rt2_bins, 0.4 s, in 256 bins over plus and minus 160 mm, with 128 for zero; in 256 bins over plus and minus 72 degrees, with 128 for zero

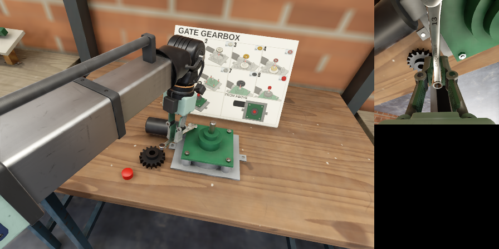R 700 104 82, -20 -7 -98, 6 -100 6, 12. Base. Camera 384 -172 512, 59 44 -68, 64 -76 6

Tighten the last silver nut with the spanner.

0 131 150 128 129 128 97 255 128 128 128
